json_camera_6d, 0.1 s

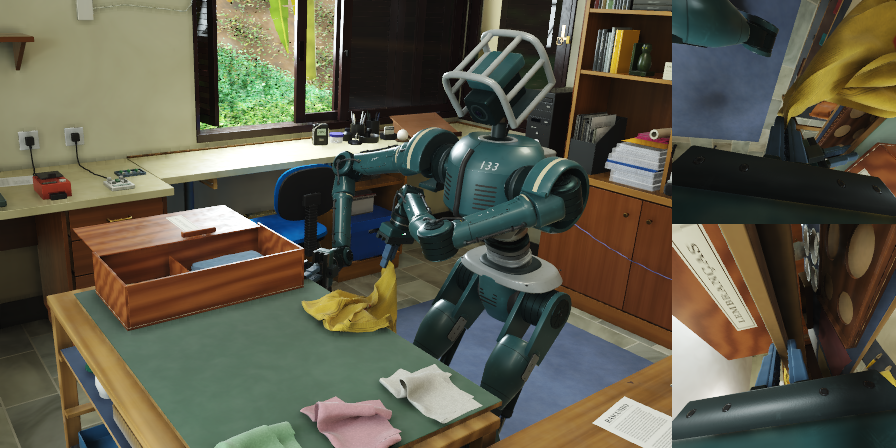R -86 157 1888, -49 26 -83, -4 95 32, 12. L 143 113 1927, -32 90 30, -73 -3 -68, 3. Base. Camera 764, 3 -95 -32
{"right": {"position": [-0.086, 0.157, 1.888], "rotation": [-0.874, -0.187, 0.449, -0.038, 0.947, 0.319], "gripper": 0.012}, "left": {"position": [0.143, 0.113, 1.927], "rotation": [0.606, 0.437, -0.664, -0.730, -0.026, -0.683], "gripper": 0.003}, "base": [0.000, 0.000, 0.000]}

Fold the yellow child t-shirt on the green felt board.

{"right": {"position": [-0.094, 0.157, 1.878], "rotation": [-0.858, -0.205, 0.470, -0.055, 0.948, 0.313], "gripper": 0.006}, "left": {"position": [0.141, 0.114, 1.927], "rotation": [0.606, 0.437, -0.664, -0.730, -0.025, -0.683], "gripper": 0.000}, "base": [0.000, 0.000, 0.000]}
